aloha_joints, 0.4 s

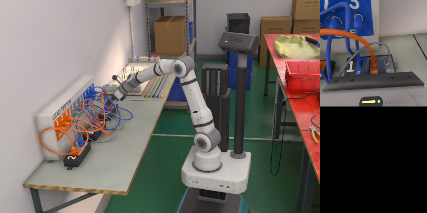R joints 109 15 102 52 26 -67, -75 -628 75, 11 -75 -65, -99 -14 0, 18. Torso joints 228. Base. Camera 1663 315 897, -86 -31 -41, -31 95 -5
[1.904, 0.264, 1.778, 0.909, 0.460, -1.175, 0.16, 0.228, 0.000, 0.000, 0.000]

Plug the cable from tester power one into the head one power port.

[1.898, 0.286, 1.786, 0.903, 0.446, -1.178, 0.00, 0.228, 0.000, 0.000, 0.000]
